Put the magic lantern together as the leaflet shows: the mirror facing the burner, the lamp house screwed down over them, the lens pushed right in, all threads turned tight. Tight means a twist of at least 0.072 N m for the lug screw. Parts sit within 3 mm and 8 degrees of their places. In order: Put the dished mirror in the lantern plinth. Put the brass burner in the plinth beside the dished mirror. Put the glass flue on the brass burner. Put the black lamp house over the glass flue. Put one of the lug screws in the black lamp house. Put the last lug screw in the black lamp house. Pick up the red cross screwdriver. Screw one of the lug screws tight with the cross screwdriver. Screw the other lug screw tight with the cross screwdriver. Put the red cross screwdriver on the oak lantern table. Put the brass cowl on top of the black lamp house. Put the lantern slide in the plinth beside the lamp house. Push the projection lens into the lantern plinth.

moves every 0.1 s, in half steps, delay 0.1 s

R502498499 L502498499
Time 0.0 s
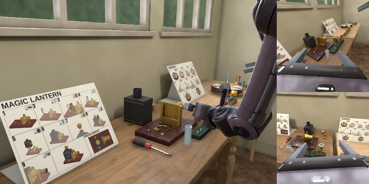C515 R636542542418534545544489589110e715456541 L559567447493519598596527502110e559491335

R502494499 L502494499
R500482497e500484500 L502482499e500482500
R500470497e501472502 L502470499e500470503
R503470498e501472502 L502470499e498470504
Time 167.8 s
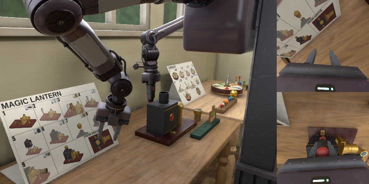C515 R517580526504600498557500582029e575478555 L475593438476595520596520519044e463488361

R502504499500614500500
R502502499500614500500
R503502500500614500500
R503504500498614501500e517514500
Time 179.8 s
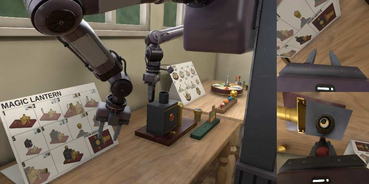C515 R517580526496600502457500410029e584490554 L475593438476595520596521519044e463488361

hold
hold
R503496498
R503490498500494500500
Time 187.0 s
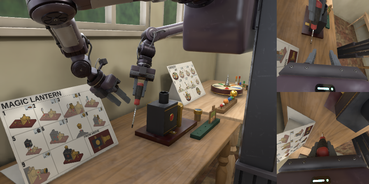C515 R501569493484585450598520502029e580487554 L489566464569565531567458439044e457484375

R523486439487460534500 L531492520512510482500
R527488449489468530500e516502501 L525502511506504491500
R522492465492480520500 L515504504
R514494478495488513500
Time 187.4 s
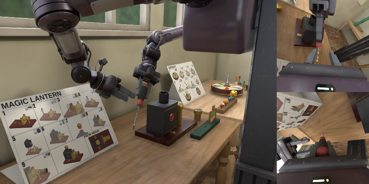C515 R506566480481575437585545527029e584489554 L495564469581550531555456429044e457488382

R507496490497494507500
hold
R502500499
hold
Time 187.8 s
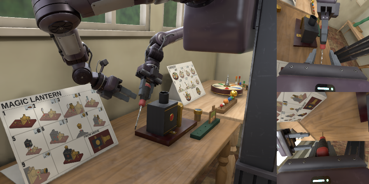C515 R508565478480572434580551531029e586489554 L496564469581550531555456429044e457488382

L504500499
L511504502
L519510506
L526514509
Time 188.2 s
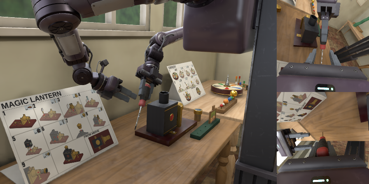C515 R508565477480572434581551531029e586489554 L496565469581550531555456429044e457489382

L530518511
L530518511
R502498499 L527514510
L526514509
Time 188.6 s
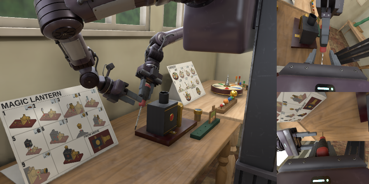C515 R508565478480572434581551531029e586489554 L502569472581550531555456429044e458492384

L525512507
L518508504
L511506502
L506502501
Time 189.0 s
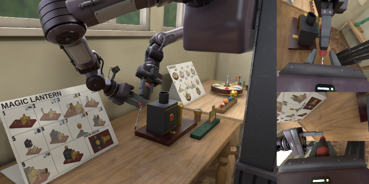C515 R508565478480572434581551531029e586489554 L507572474581550531555456429044e459495386

hold
hold
L503498498500500500460
L503498498500500500460
L502500499500498500460
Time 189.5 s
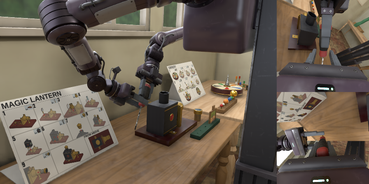C515 R508565478480572434581551531029e586489554 L508572474581550531555456429044e459495386

hold
L502498499500500500461
hold
hold
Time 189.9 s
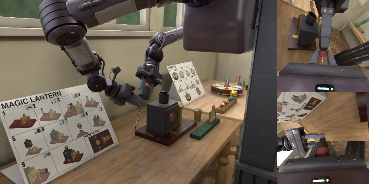C515 R507565478480573434581551531029e586489554 L508572474580550532555456429027e459495386

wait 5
R503498498500498500527
hold
hold
L500500497
hold
R502500499
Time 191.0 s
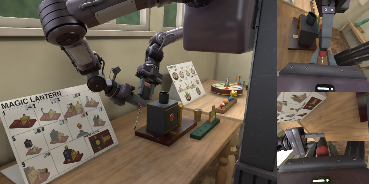C515 R508565477480572434580551531046e586489554 L507572474580550532555456429027e459495386

hold
hold
R503492505
R507478517
R512464531
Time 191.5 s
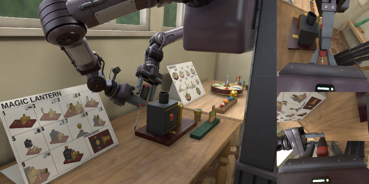C515 R508565478480572434580551531056e586489554 L507572474581550532555456429027e459495386

R515454541
R515452541
R513458535
R509468526
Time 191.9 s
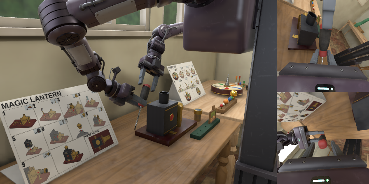C515 R510556486480573434580551531056e593483556 L507572474581550532555456429027e459495386

R506480515
R505490507
hold
R502498499
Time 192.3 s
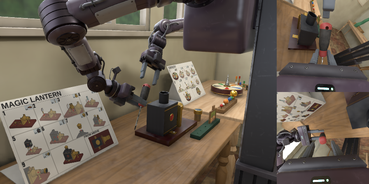C515 R512551491480572434580551531056e596481557 L507572474581550532555456429027e459495386

hold
hold
L518520484488492504500
L536542472473482510500
L549560462463472514500
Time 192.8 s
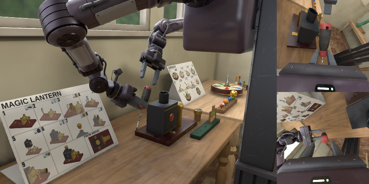C515 R512551491480572434580551531056e596480557 L510576472578554531559452435027e459496385

L555572456458466517500
L555576456459462522500e514526482
L551574461461460525500e516528491
L544568469467456526500e519534496
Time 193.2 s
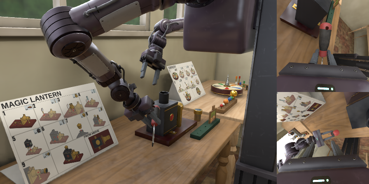C515 R512551491480573434580551531056e596481557 L523594462558576530582448475027e464503379

L538562478474454529500
L531554488480452531500
L523546498484450533500
L515538507487450534500
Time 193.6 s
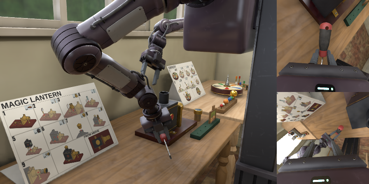C515 R512551491480572434580551531056e596481557 L530606460527591531593467516027e470513381

L507532517490450534500
L493524527488448531500
L478516538486448525500
L456508549481448511500
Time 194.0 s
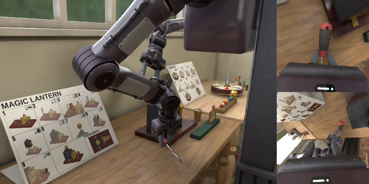C515 R512551491480572434580551531056e596481557 L529612465498596527586488549027e477522387

L440506553477448499500
L437520545474456491500
L447536536476466487500
L471538521486482490500
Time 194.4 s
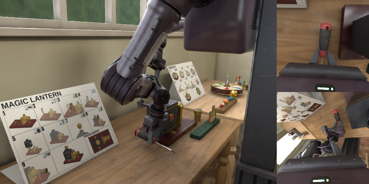C515 R512551491480572434580551531056e596481557 L517616476493599507563499578027e492533396

L492532506496494498500
L500522497
L499512496
hold
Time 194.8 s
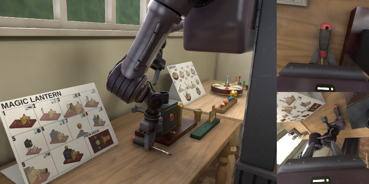C515 R512551491480572434580551531056e596481557 L515623477495600503559501581027e495534402

hold
hold
hold
hold
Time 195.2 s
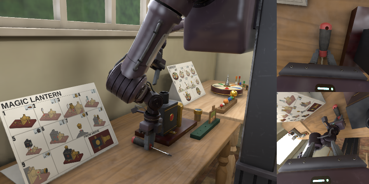C515 R512551491480572434580551531056e596481557 L514623478495600503559501581027e495534402

hold
R499498496
R499498496 L501500494
hold
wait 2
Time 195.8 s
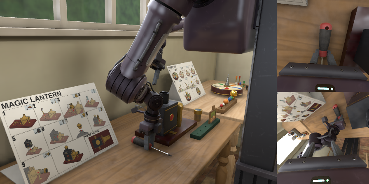C515 R512551491480572434580551531056e596481557 L514623477495600503559500581027e494534402

L500498497500500500510
hold
hold
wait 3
R499506513504502499503 L500490497
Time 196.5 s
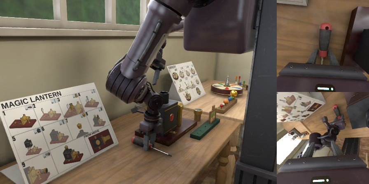C515 R512551491480572434580551531056e596481557 L514623477495600503559500581037e495534402

R497520544512502499500 L500474497
R497536578522502499530 L502458496
R496546604529504499500 L504444495
R497552616530504498500 L489442481504500502500
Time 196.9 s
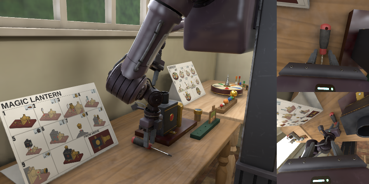C515 R511555501480578441581547535057e596480557 L514617477495600503559500581037e495534401

R498552617532504497500e488490501 L461448459510500507500
R501552618533504498500e487490502 L439456438513500511500
R502550616533504498500 L429460425507500510500
R509550616533504498500 L426464420504500509500
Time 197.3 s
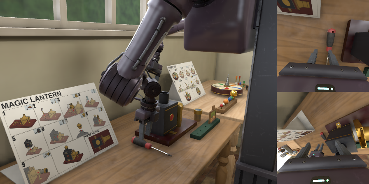C515 R510567528479590461583537542086e595478557 L507606470490599510559498581037e490532389

R514548620533504498500 L424468424507498510500
R517548620533504498500 L424472424509498509500
R521548618534504500500 L425472423509500509500
R525550617534504500500 L430474430507500510500
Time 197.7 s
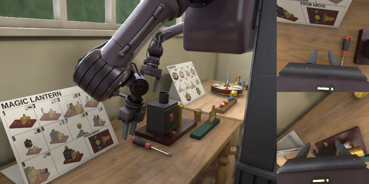C515 R512578555480597485584525547086e594479557 L490598453483597515558498581037e481522368

R528550618536504499500e489508498 L441478439507500510500
R529548617536504499500 L457482454506500505500
R531544616537506500500 L472488471505500504500
R530546604534506500500 L485494486502500503500
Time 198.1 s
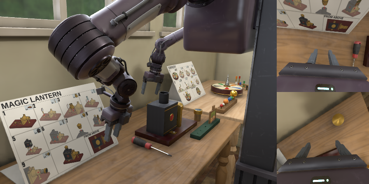C515 R519591585481597514586510550086e592482556 L476593439477595520558497581037e478505350

R523546587530504501500 L495498493
R513538560520502500500
R505528531511500502500
R500518510506500501500
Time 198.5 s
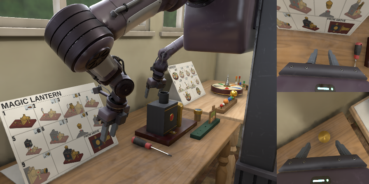C515 R523599601482593532587501549086e590486555 L475593438476595520558497581037e478504349

R500506500
hold
hold
hold
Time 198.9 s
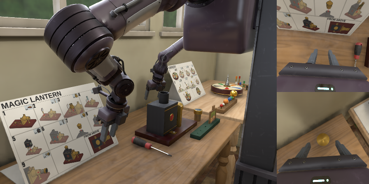C515 R523602603481592534587500549086e588488555 L475593438476595520558497581037e478504349

hold
hold
R500498500
hold
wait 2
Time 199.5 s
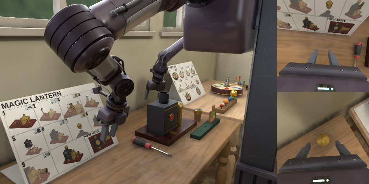C515 R523602603481592534587500549086e588488555 L475593438476595520558497581037e478504349

R498512504
R495528511
R492540513
R490546517
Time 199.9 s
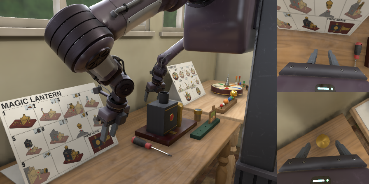C515 R522608605481592534587500549086e583493553 L475593438476595520558497581037e478504349

R492544516
R492536513
R496524508
R498512501
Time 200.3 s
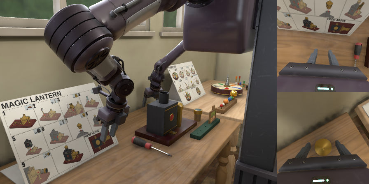C515 R519617609481592533587500549086e574501547 L475593438476595520558497581037e478504349

R502502499
hold
hold
R503498498500500500460
R502498499500500500460
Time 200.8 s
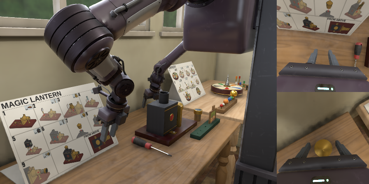C515 R519617609481592534587500549086e573502546 L475593438476595520558497581037e478504349

R500498497500500500460
hold
hold
R503496498501500502460
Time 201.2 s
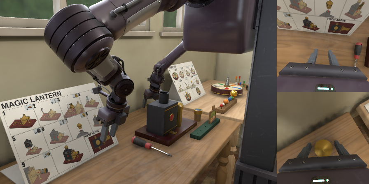C515 R519618609481592533587500549065e573502546 L475593438476595520558497581037e478504349

R503496498501500502460
R503496498500500500490
R500496497500500500490
R500496497500500500490
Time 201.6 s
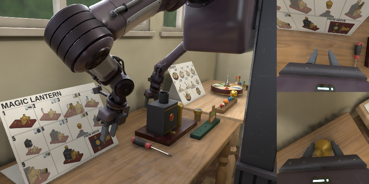C515 R520617609481592534587500549057e573502546 L475593438476595520558497581037e478504349

hold
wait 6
R503496498
hold
hold
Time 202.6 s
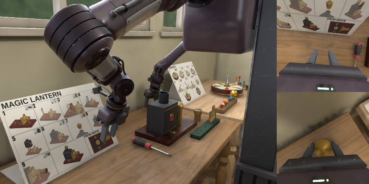C515 R520617609481592534587500549057e573502546 L475593438476595520558497581037e478504349

hold
R502480496
R504464492
R510448473500498500500
R516434450498494501500
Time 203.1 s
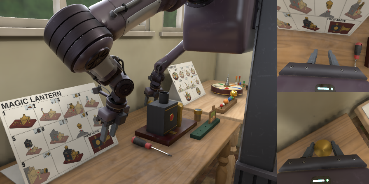C515 R520614609481592534587500549057e577499549 L475593438476595520558497581037e478504349

R521428433498490501500
R524430414497486500500
R526434398499486498500
R525434394499486498500
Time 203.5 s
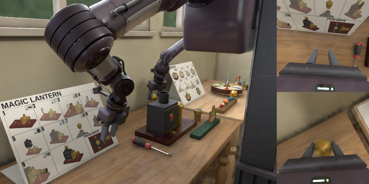C515 R525597592478592531583501556057e599483556 L475593438476595520558497581037e478504349

R522434393499486498500
R520432394500486500500
R518432394500484500500
R514432392499484498500
